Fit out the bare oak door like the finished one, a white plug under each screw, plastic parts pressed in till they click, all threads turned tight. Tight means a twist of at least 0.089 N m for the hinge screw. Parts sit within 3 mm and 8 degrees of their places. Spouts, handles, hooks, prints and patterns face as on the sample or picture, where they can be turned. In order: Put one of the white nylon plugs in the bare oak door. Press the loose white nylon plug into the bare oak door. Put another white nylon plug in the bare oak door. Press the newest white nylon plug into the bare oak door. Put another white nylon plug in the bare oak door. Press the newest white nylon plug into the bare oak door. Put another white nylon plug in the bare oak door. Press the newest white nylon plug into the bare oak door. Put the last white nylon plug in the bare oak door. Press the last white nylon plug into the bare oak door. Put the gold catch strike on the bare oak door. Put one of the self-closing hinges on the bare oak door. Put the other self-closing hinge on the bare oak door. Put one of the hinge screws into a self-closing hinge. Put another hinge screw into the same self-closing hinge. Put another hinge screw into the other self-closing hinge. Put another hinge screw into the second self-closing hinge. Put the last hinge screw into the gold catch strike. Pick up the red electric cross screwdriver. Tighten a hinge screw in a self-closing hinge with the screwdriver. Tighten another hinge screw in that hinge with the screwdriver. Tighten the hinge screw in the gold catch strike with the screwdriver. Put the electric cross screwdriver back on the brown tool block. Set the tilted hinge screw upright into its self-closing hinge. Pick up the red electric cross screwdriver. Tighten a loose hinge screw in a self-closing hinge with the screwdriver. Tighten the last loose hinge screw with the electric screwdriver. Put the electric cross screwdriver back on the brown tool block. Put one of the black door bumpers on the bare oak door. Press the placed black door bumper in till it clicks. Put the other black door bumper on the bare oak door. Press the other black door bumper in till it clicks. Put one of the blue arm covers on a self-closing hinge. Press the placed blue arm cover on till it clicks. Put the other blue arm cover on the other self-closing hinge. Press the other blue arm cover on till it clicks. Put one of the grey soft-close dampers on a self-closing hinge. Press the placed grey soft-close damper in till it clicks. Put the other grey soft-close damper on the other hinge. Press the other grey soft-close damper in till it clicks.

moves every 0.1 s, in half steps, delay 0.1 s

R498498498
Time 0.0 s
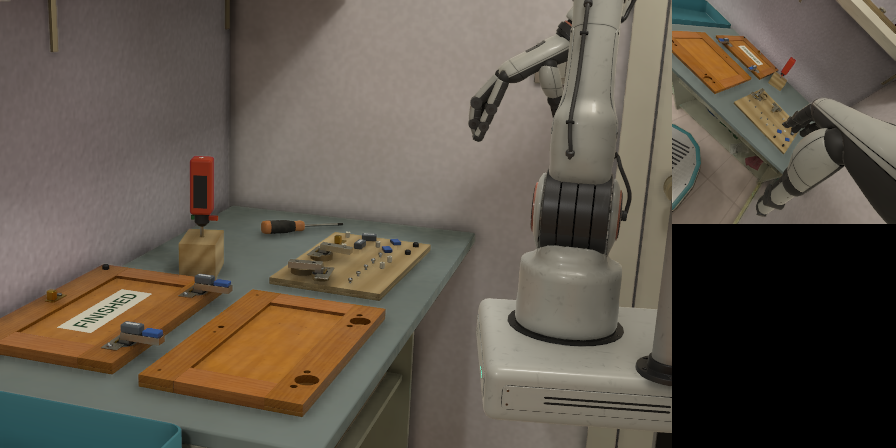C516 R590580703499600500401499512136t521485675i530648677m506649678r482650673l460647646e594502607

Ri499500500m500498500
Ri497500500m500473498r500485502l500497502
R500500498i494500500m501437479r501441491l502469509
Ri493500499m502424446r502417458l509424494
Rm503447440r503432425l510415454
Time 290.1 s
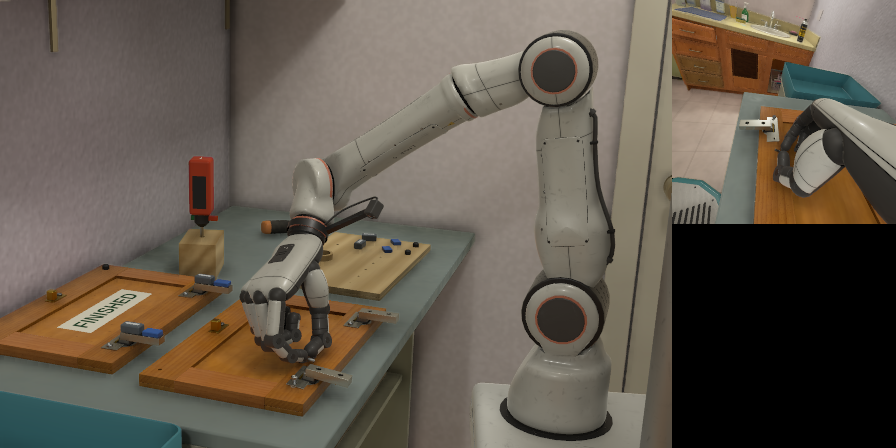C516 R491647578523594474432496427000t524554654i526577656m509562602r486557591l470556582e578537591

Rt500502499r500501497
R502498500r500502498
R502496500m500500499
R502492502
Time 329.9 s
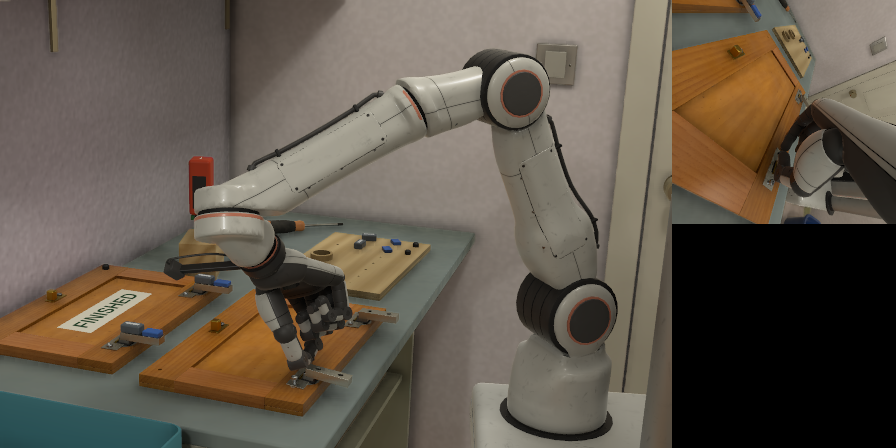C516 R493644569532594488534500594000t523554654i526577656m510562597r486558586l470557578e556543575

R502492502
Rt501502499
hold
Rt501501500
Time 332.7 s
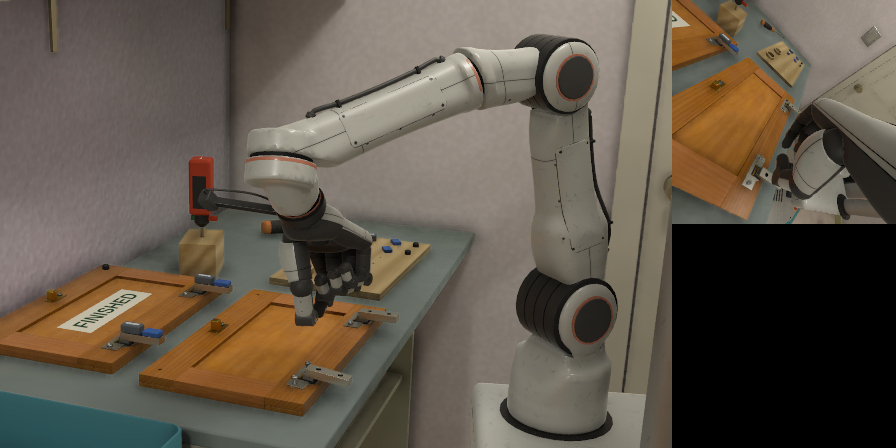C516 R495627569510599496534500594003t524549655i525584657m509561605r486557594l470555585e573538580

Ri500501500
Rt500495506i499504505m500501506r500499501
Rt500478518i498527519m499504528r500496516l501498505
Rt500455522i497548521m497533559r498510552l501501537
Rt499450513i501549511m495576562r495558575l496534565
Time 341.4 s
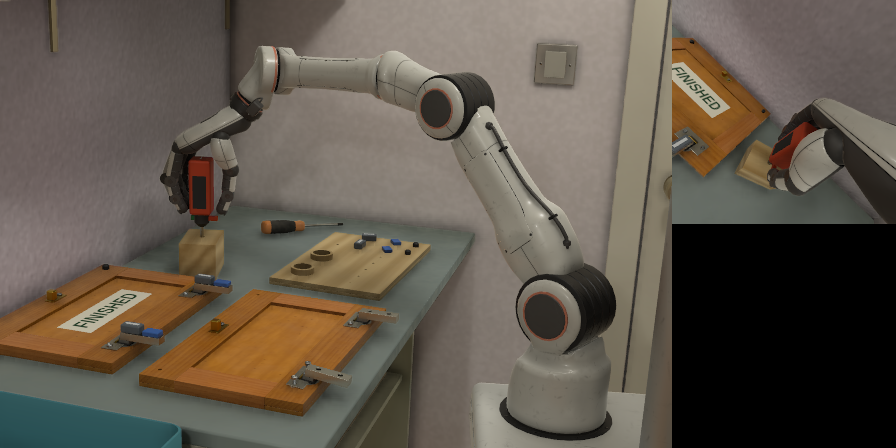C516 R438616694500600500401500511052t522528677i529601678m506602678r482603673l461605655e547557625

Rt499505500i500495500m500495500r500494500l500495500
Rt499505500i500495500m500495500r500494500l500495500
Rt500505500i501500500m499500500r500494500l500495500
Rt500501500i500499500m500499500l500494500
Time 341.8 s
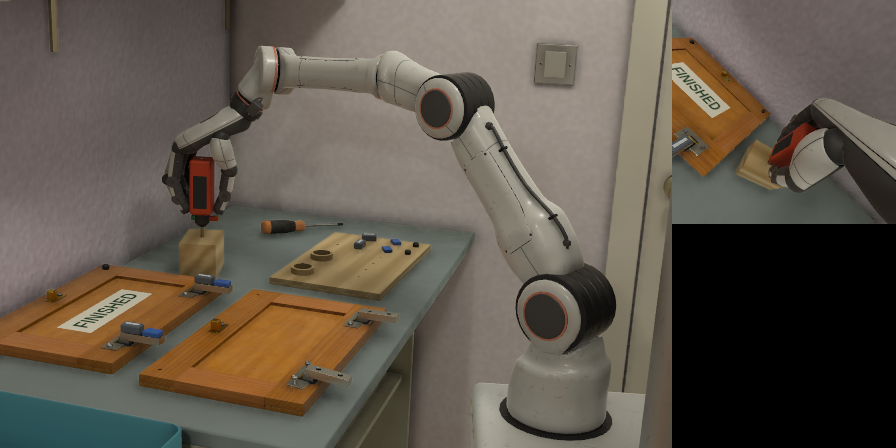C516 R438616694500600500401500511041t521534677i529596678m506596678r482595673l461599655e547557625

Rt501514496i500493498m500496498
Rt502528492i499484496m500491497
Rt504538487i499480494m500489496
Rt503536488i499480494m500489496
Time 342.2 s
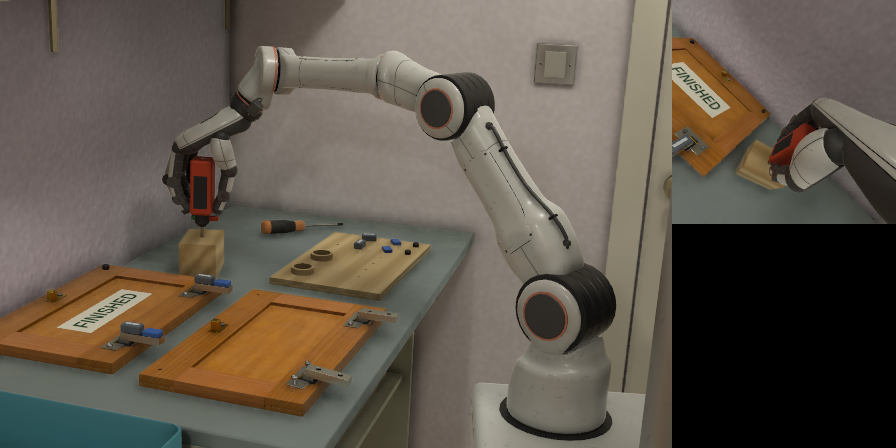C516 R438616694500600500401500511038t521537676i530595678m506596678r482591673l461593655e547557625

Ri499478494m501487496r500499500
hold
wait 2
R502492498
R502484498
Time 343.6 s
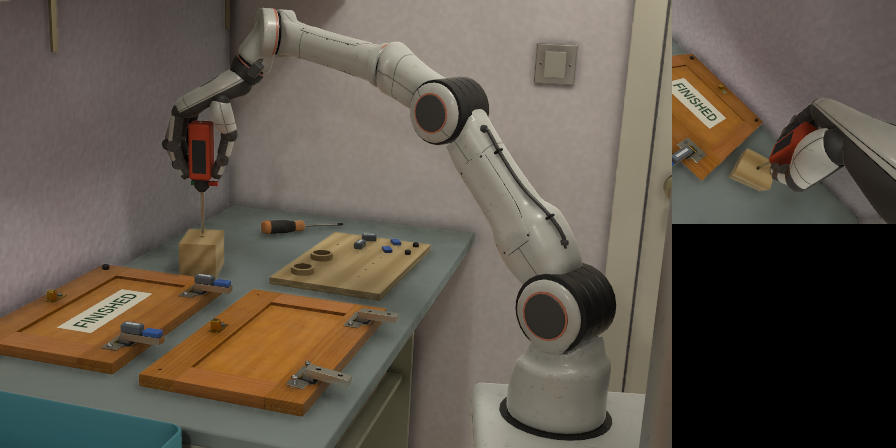C516 R438599694500600500401500511036t522539676i529595678m506596678r482590673l461593655e545559627

R513490465500506500500
R521492440500510500500
R529494415500512500500
R536494403500516500500
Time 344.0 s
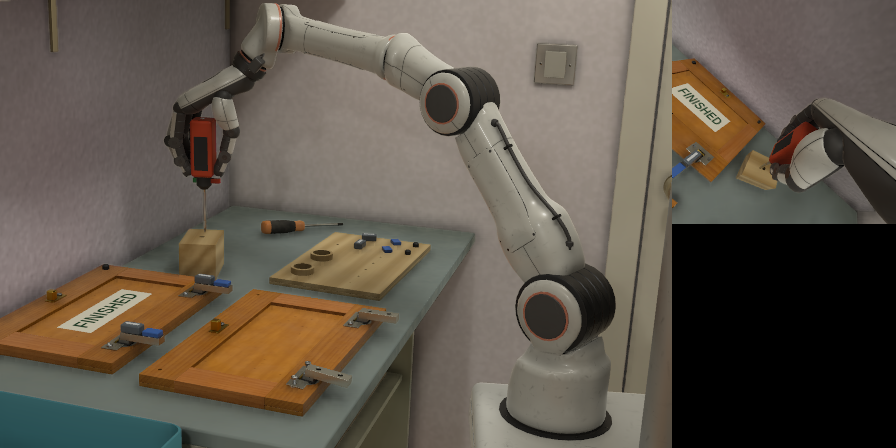C516 R441597687500600499401500515036t521539676i529595678m506596678r482590673l461593655e550553621

R537496396500516500500
R537494396502516498500
R538496398500516498500
R536494399500516498500
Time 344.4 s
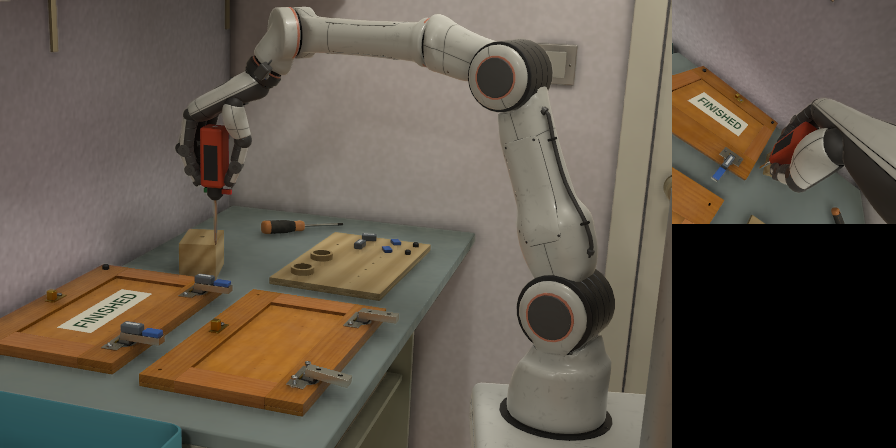C516 R448597666500600500404500528036t521539676i529595678m506596678r482590673l461593655e566541603

R536496399500516498500
R537496396500516498500
R538496398500516498500
R537494396498516498500
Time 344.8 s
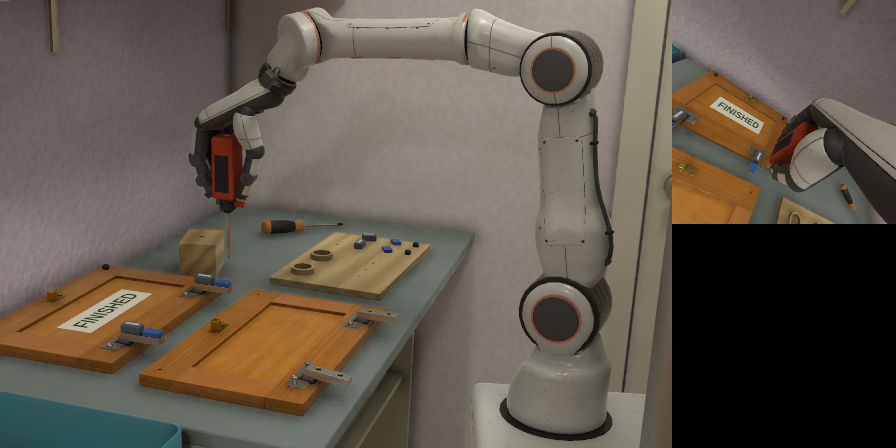C516 R456597644500600500408500540036t521539676i529595678m506596678r482590673l461593655e581537590

R536496399498516498500
R535496397498518498500
R536496399498518498500
R536496399498516498500
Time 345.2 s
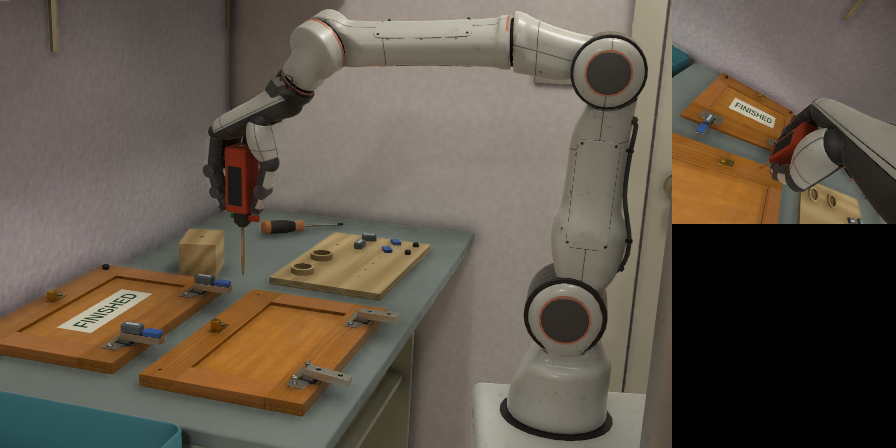C516 R464597622500600500414500552036t521539676i529595678m506596678r482590673l461593655e596537585

R535496397500516496500
R534496399500516496500t502534489i500477493
R534498399498516496500
R536498399498516498500
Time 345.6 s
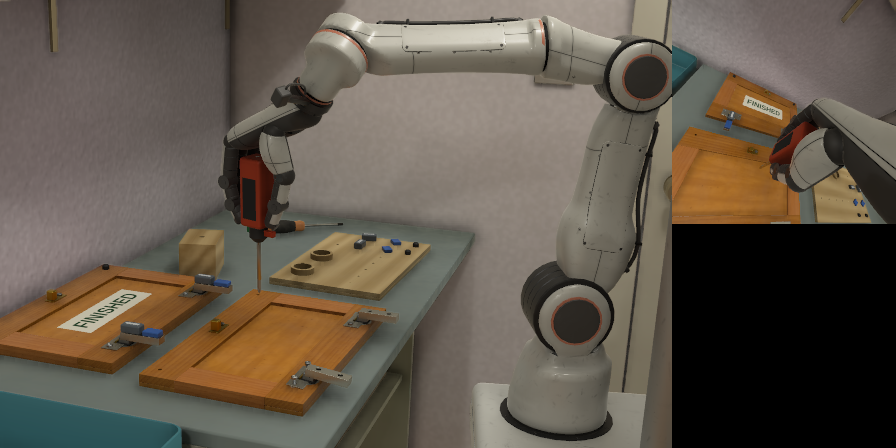C516 R472597600500600501422499562036t521539676i530595678m506596678r482590673l461593655e604538587

R535498397498516496500
R535498397498516496500
R533498397498516496500
R534498399496516496500
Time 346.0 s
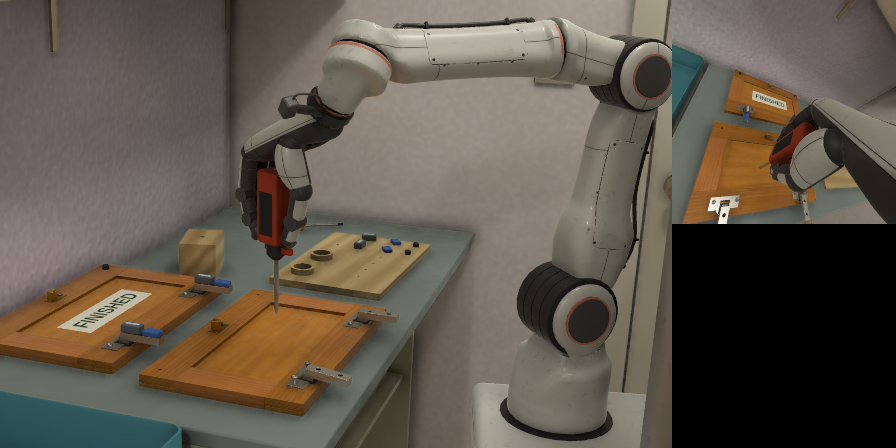C516 R479597581500600502429499571036t521538676i530595678m506596678r482590673l461593655e604538592

R531502411496514496500
R526510426498512496500
R516530450497508494500
R506546475498504496500
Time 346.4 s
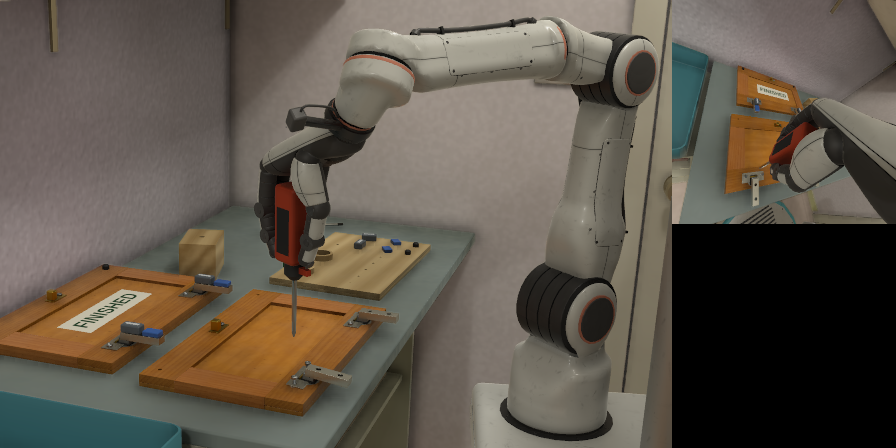C516 R487598560500600501439499579036t521538676i530595678m506596678r482590673l461593655e597537593

R501546492
R502532498
R502514502498500498500
hold
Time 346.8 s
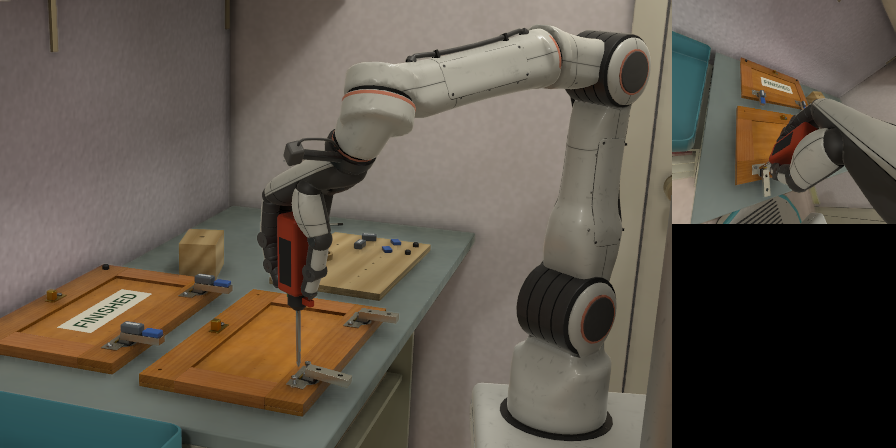C516 R488607556501600501441500580036t521538676i530595678m506596678r482590673l461593655e595537592

R500496502
hold
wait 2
R500498504
hold
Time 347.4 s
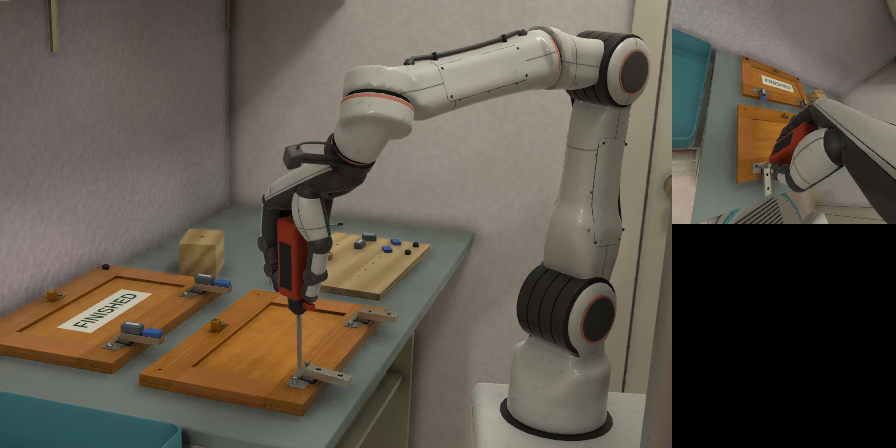C516 R488608556502600500441501580036t521538676i530595678m506596678r482590673l461593655e595537592

R500498504
hold
hold
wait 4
R500500502498500502500t504534489m500486495
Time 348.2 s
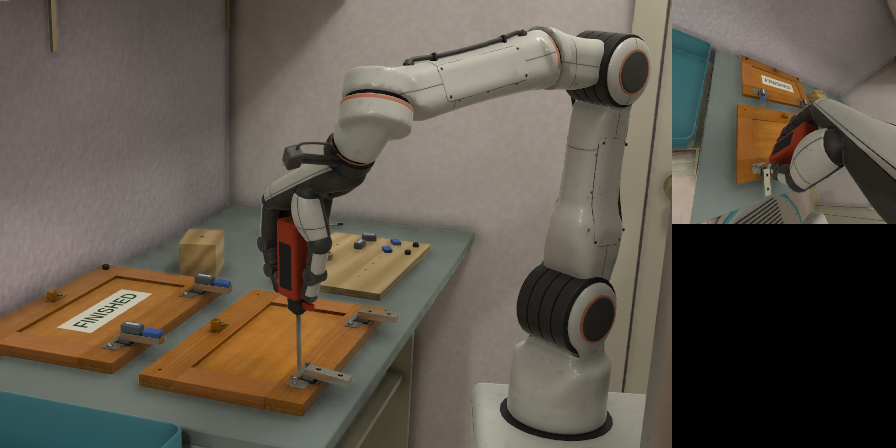C516 R488608556502600500441501580036t521538676i530595678m506596678r482590673l461593655e595537592

R498502504498500504500
R498502504496500504500
R498502504496500504500
R500504504
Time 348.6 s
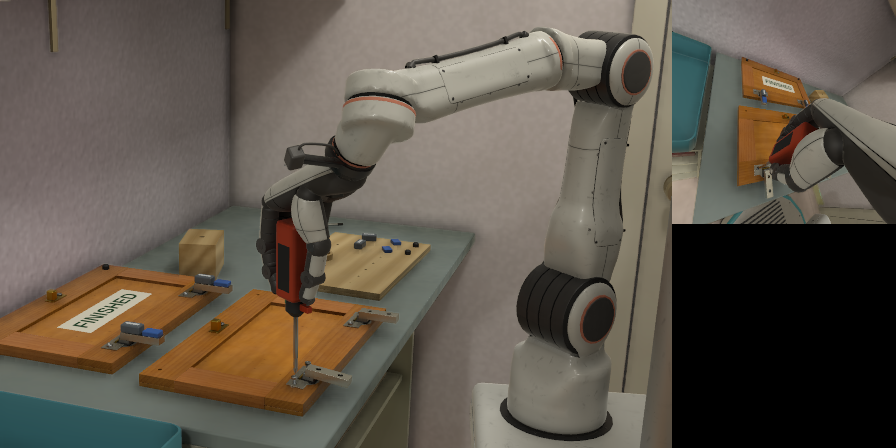C516 R487609557499600498441501580036t522538676i530595678m506596678r482590673l461593655e596537592

R502504502
R502506502
R500506502
R500504502
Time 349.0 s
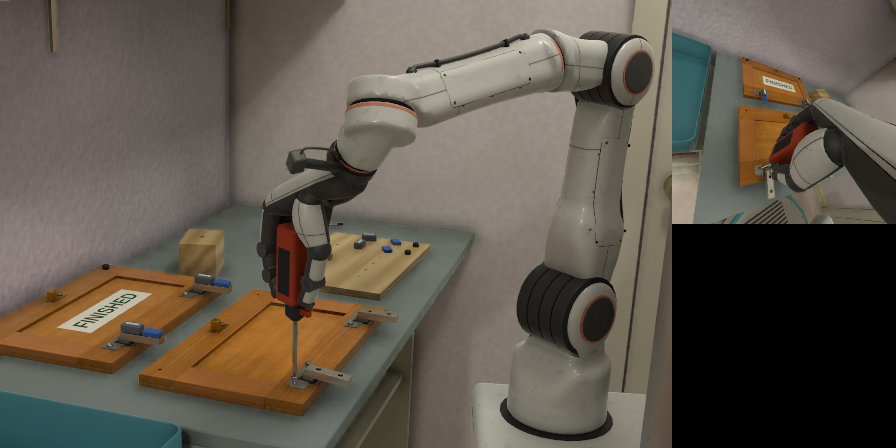C516 R487611557498600498441501580036t522538676i530595678m506596678r482590673l461593655e597537593

hold
hold
R502506500
R502512500
R500516502
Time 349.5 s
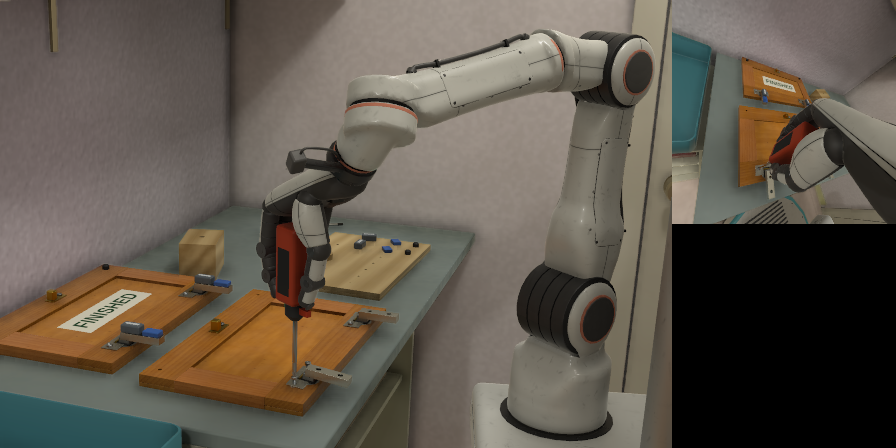C516 R487611557498600498441501580036t522538676i530595678m506596678r482590673l461593655e597537593

R500518502
R502520502
Rt503536488i499479494m500489497
hold
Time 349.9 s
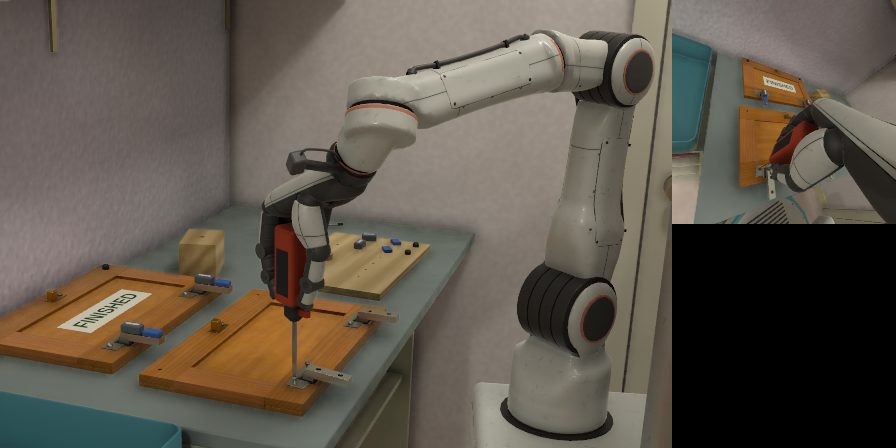C516 R487611557498600498440500580036t522538676i530595678m506596678r482590673l461593655e597537593

R502520502
hold
R502520502
R502520500
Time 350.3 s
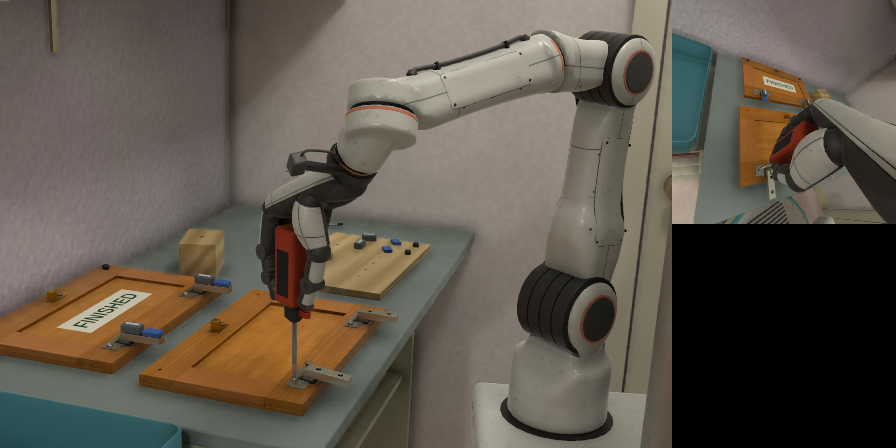C516 R487611557498600498440500580036t521539676i530595678m506596678r482590673l461593655e597537593

hold
R502520502
hold
R502520502
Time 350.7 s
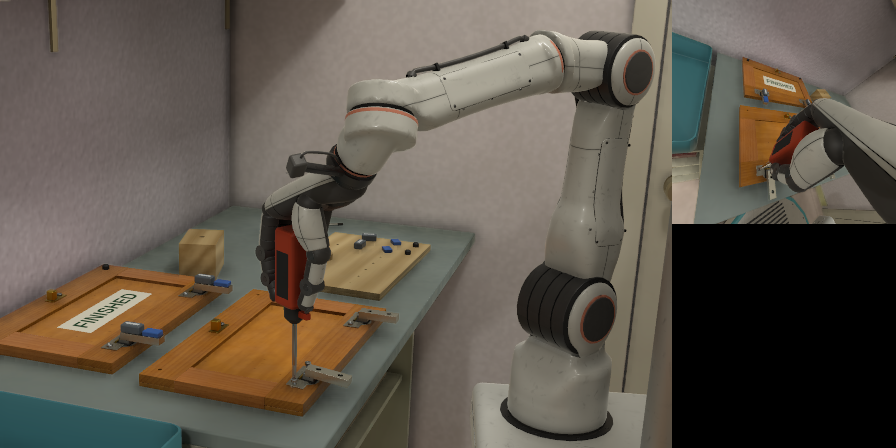C516 R487612557498600498440500580036t521539676i530595678m506596678r482590673l461593655e596537593

hold
hold
R502520502
hold
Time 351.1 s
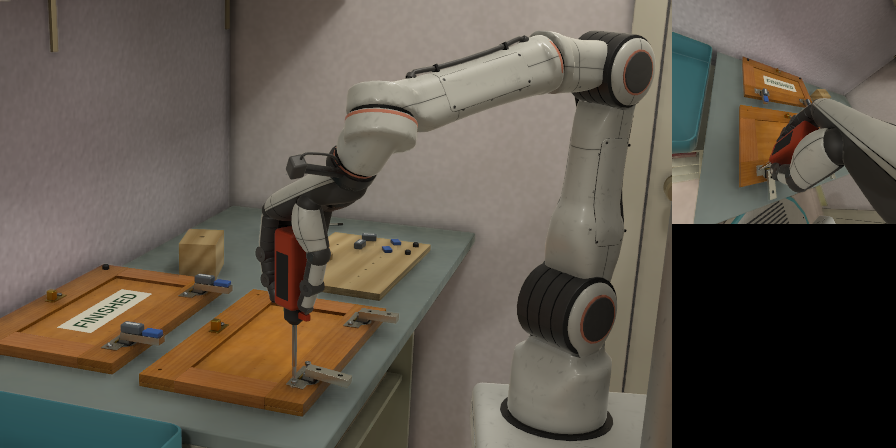C516 R487612557498600498440500580036t521539676i530595678m506596678r482590673l461593655e596537593

R502520500
hold
hold
R502520502
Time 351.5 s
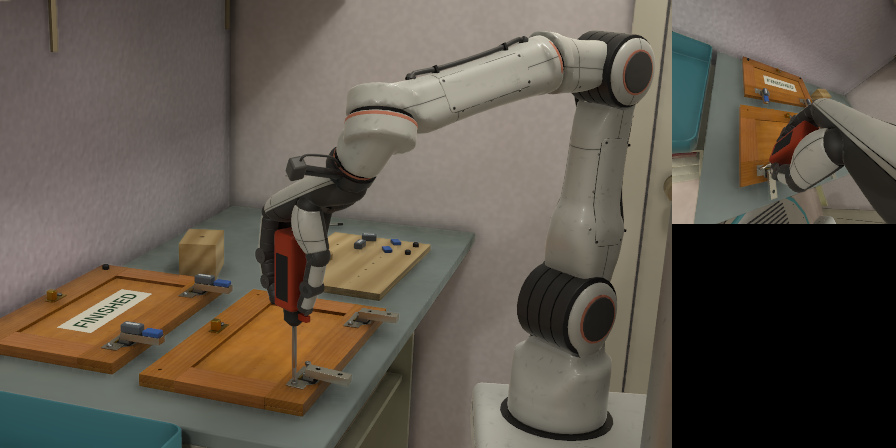C516 R487613557498600498440500580036t521539676i530595678m506596678r482590673l461593655e596537592

hold
R504520502
hold
hold
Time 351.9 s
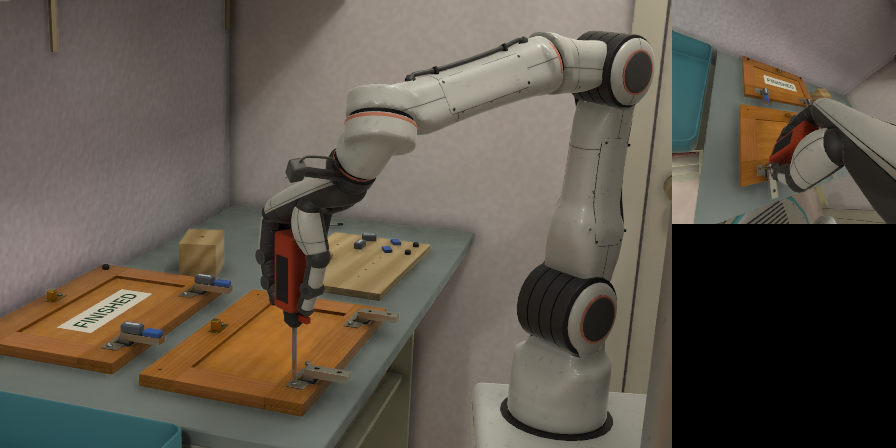C516 R487613557498600498440500580036t519539676i530595678m506597678r482590673l461593655e596537592

hold
hold
R504516504500492498500
R504512504500480498500
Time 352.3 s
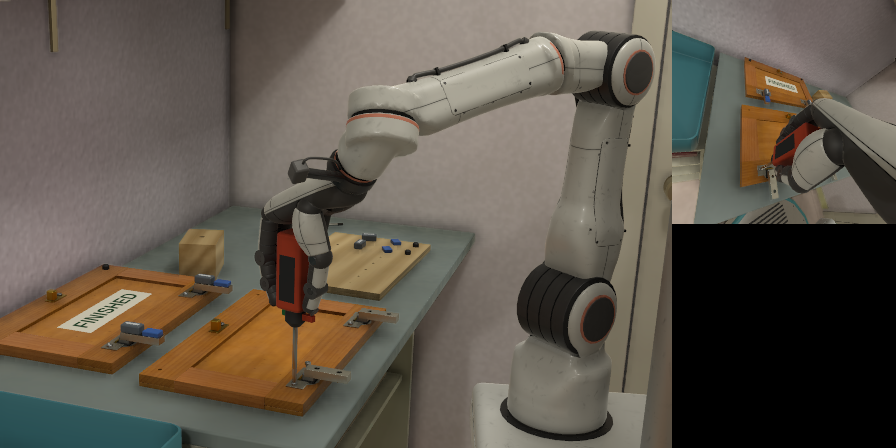C516 R487613557497600498439500579036t512540675i531593678m507600679r482590673l461593655e597537593

R504508502500476498500
R502502502500476498500
R502494502t507535488
R502488502500496500500
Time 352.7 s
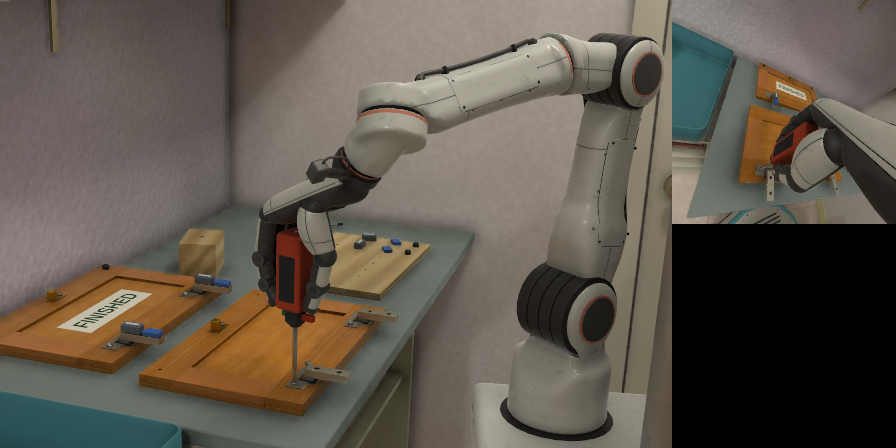C516 R487613557499600498426500567036t518539676i531595678m506598679r482590673l461593655e601538596

R500488500t503536488
hold
R500496502t502536488i499479493
hold
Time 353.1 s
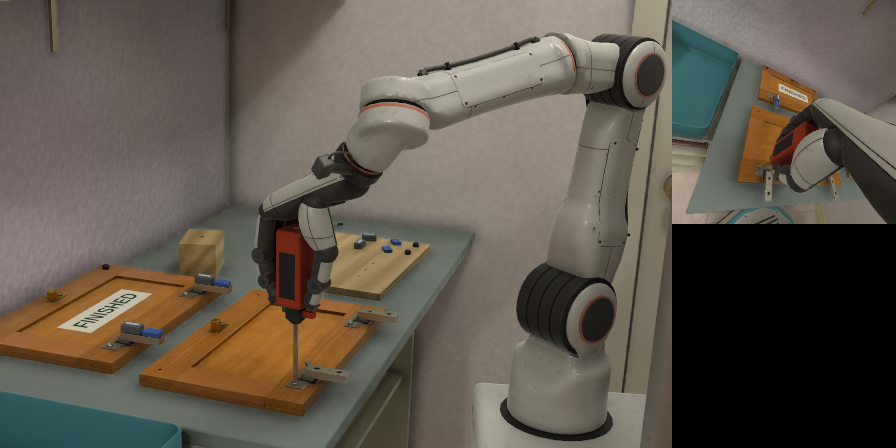C516 R487612557499600498425500566036t517539676i530595679m506598679r482590673l461593655e602538596

hold
R500492502t503535488
R500486502
R502478502t502535488m501487495
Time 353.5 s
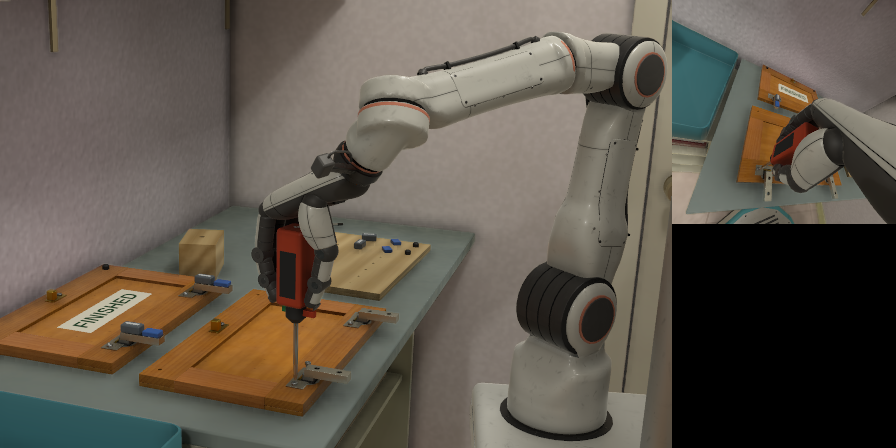C516 R487611557499600498425500566036t516539676i531594678m506598679r482590673l461593655e602538596

R502476504500504500500
R505482514500516500500
R508490523500530500500
R513496537500546500500
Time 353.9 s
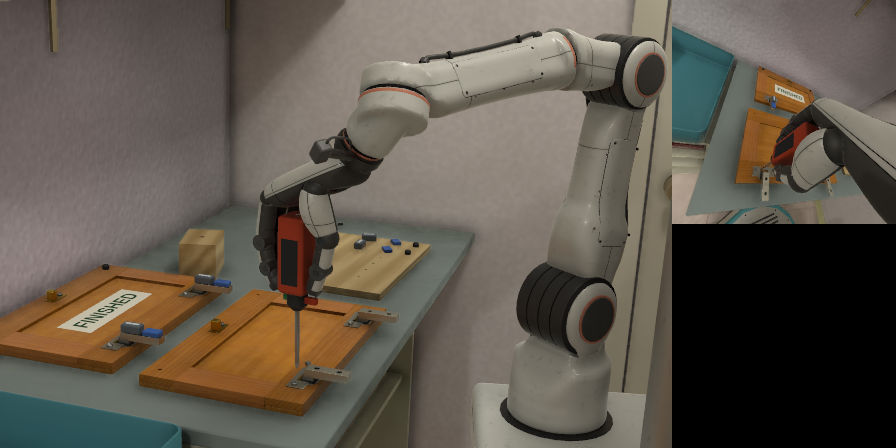C516 R488607558498600498428500570036t514540675i531594678m507599679r482590673l461593655e602538596

R516498545500558500500
R516500545500558498500
R513500537502548498500
R508502525502530498500t503534489
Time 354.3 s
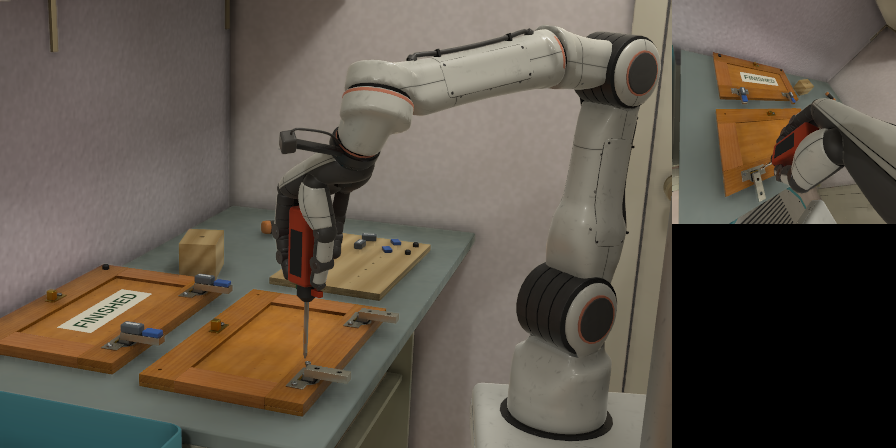C516 R490607565497600498455501589036t513540675i531594678m507600679r482590673l461593655e598537593

R505506512502516498500
R501504506
hold
hold
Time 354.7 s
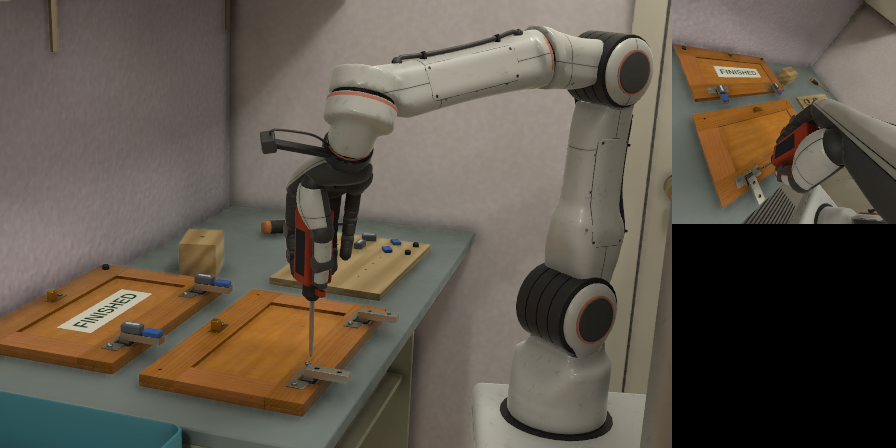C516 R492608569498600499474501597036t512540675i531594678m507600679r482590673l461593655e595537591

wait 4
R500500500
R498502498502500500500
R498504496
R498504496502500500500
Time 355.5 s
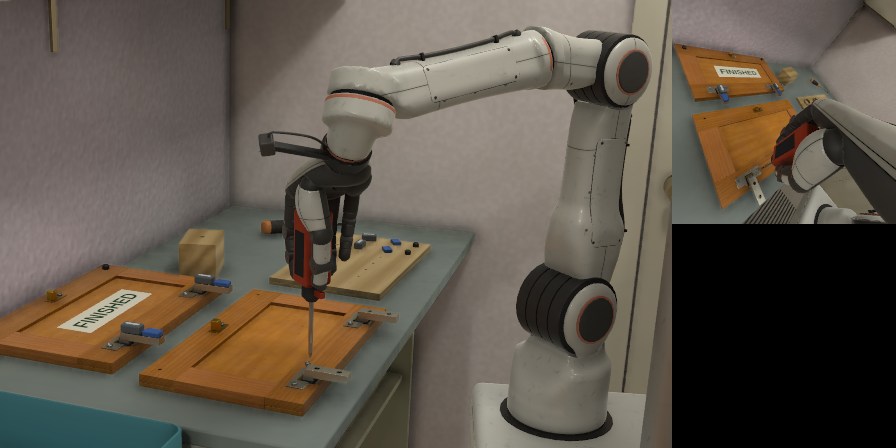C516 R491609569498600500474500597036t512540675i531593678m507600679r482590673l461593655e595537591

R500504500502500502500
R500504502
R502506502500500500500
R502508502
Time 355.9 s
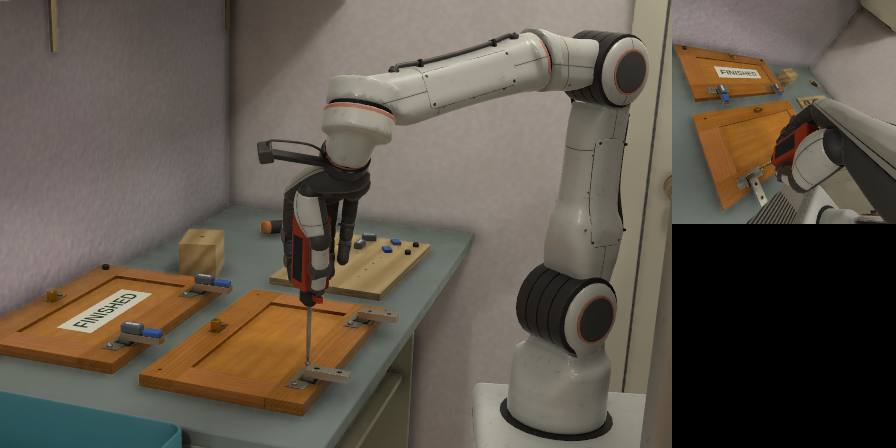C516 R491610569497600501474498597036t512540675i531593678m507600679r482590673l461593655e594537590

hold
hold
R500506500
R500512500
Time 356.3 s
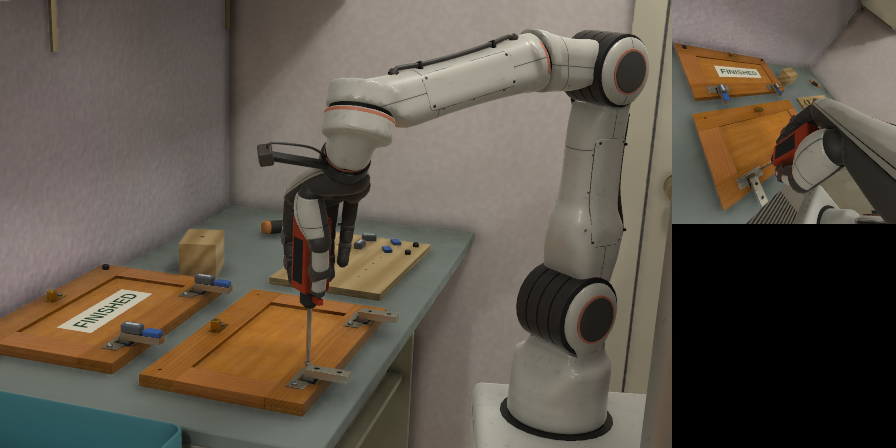C516 R491611569497600501474498597036t511540675i531593678m507600679r482590673l461593655e594537590

R502514502t507534489i499482494m500484495
R502516502
R502518502
R502518502
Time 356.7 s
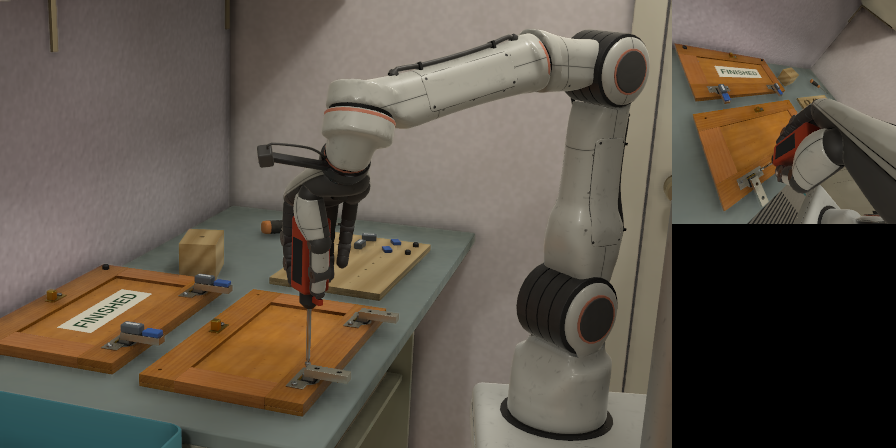C516 R491611569497600501474498597035t511540675i531593678m507600679r482590673l461593655e593537590

R502520502t513535489i498481494
hold
hold
hold
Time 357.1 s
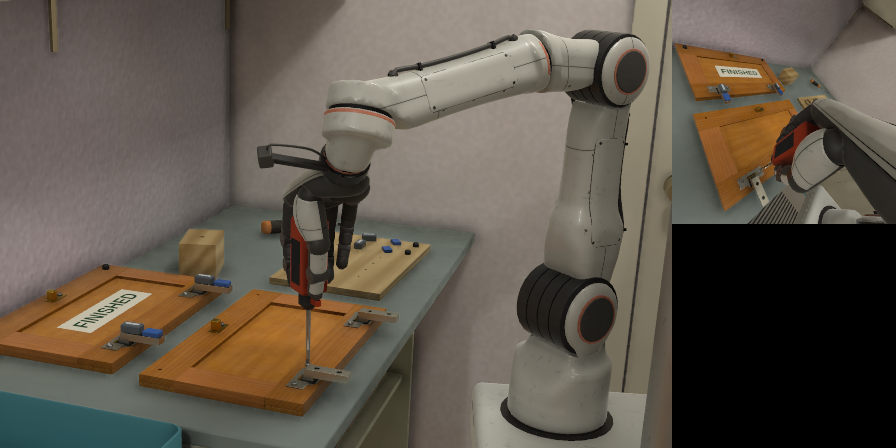C516 R491611569497600501474498597036t513540675i531594678m507600678r482590673l461593655e593537590

R502518502
R502518502
R502518502
R502518502
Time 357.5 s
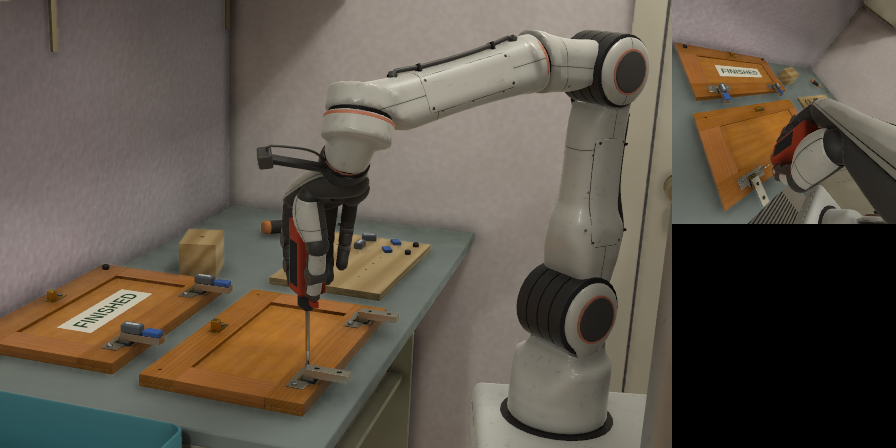C516 R491612569497600501474499597036t517540675i530595678m507599678r482590673l461593655e593537590

R502518502
R502518502
R504518502
R504518502
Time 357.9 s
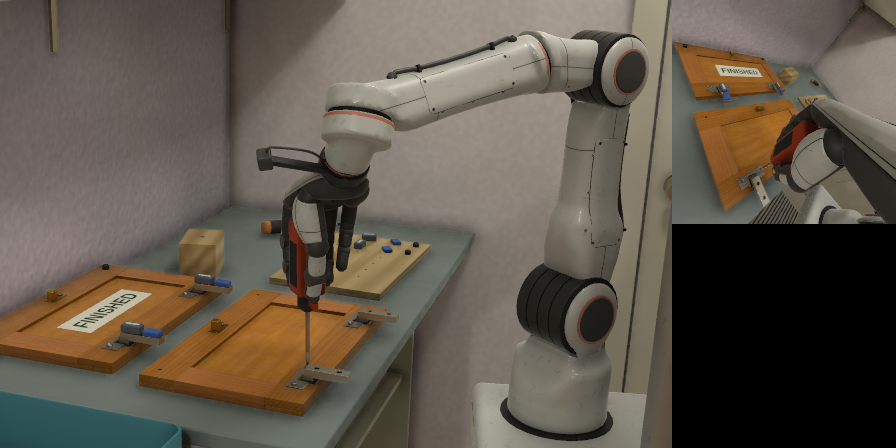C516 R490612569497600501474499597036t517540675i530595678m507599678r482590673l461593655e593537590

R502518502
hold
R502518502
R502518502
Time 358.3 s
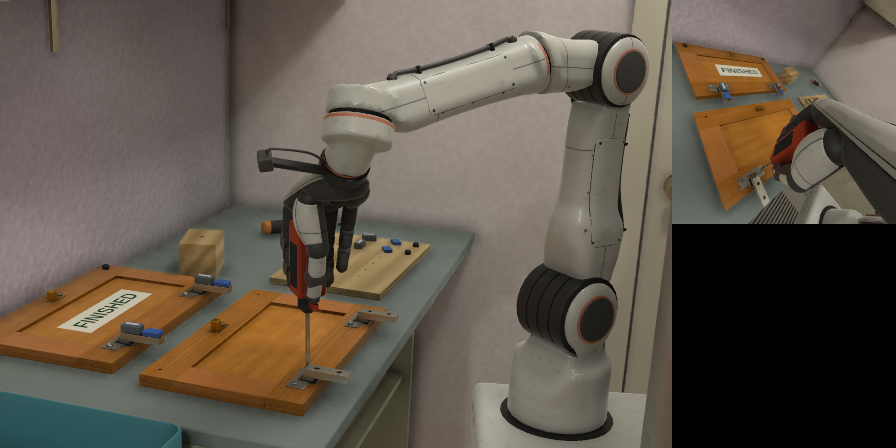C516 R491613569497600501474499597036t517540675i530595678m507599678r482590673l461593655e593537590

R502518502
R502518502
R502518502
R502518500
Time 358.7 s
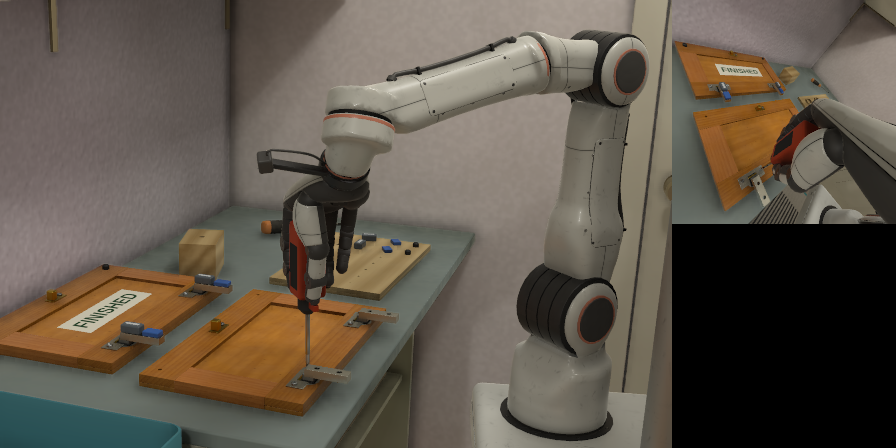C516 R491613569497600501474499597036t517540675i530595678m507599678r482590673l461593655e593537590

hold
R502518502
Rt514534489m499482495
R506516503t516534489m498483495
